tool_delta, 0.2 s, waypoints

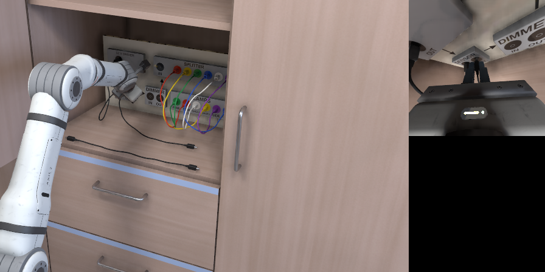R -238 577 1529, -8 55 83, 76 57 -30, 11. Base. Camera 655, 2 43 90, 100 -5 0

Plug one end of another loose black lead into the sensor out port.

R504500506500501500489 B500500500
